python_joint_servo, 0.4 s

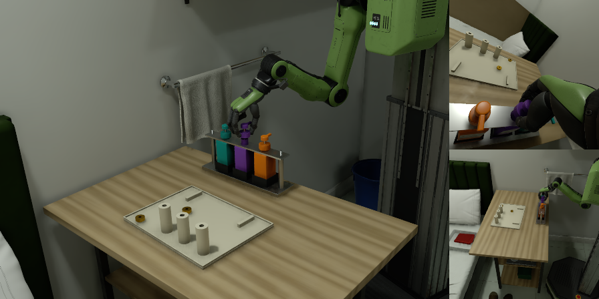R joints 1 9 123 -87 15, 466 -213 926, 1 -1 -100, 98 -21 2, 27, tips 15 27 124, 24 69 125, 6 68 124, -10 43 56. Torso joints 781. Base. Camera 1223 1061 1505, -43 -81 -40, -87 49 -5
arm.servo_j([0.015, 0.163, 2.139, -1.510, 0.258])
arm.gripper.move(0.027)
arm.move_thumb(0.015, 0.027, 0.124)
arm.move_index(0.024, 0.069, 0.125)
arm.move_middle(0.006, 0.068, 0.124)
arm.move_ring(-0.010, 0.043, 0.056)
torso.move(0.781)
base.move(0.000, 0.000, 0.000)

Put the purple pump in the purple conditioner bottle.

arm.servo_j([-0.010, 0.157, 2.099, -1.443, 0.254])
arm.gripper.move(0.012)
arm.move_thumb(0.018, 0.052, 0.116)
arm.move_index(0.022, 0.055, 0.121)
arm.move_middle(0.006, 0.056, 0.120)
